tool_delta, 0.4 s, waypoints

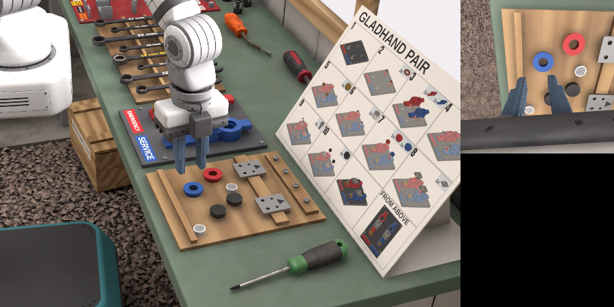R -29 693 967, 1 100 0, 89 -1 46, 27. Base. Camera 775, 3 57 82, 100 -5 0

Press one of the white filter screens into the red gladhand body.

R460491501500500427500 B500500500
